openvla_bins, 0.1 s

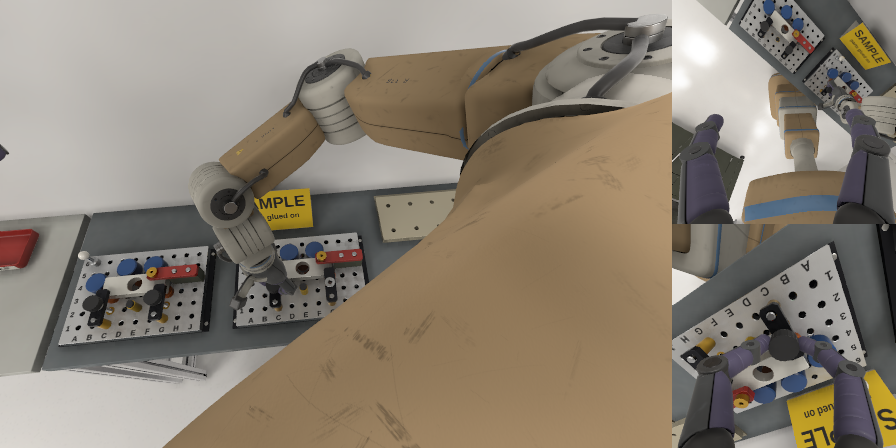R -132 129 657, 0 49 87, -91 -37 21, 25, tips 0 -21 146, 0 21 146. L -343 -16 234, 0 50 87, 66 -65 38, 126, tips 0 75 146, 0 -74 147. Base. Head -49 60. Camera 723, 0 -50 -87

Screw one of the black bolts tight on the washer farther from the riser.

128 128 128 128 125 122 22 128 122 130 128 136 131 128 128 128 128 128 128 255 128 128 128 128 128 128 128 128 128 128 128
